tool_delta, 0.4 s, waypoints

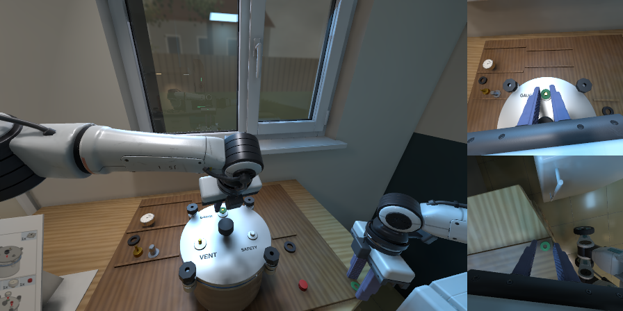R 337 493 244, 0 100 0, -18 0 -98, 38. L -33 322 357, -18 85 50, 95 1 32, 22. Base. Camera 514, 0 41 91, 100 0 0

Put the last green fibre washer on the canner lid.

R500500501500500500462 L500500500500500500478 B500500500
